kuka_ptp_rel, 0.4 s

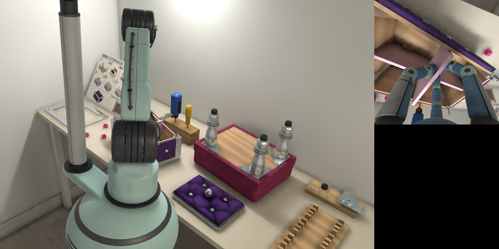R joints -49 41 104 -5 29 -22, 332 395 129, 3 5 -100, 25 97 6, 16, tips 0 -9 146, 16 10 147, -17 9 147. Torso joints 321. Base. Camera -473 -566 903, 66 55 -51, 66 -75 6

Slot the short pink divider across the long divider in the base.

PTP_REL {A1 0.10, A2 1.99, A3 -0.19, A4 -0.29, A5 -1.81, A6 0.23}
GRIP(0.6)
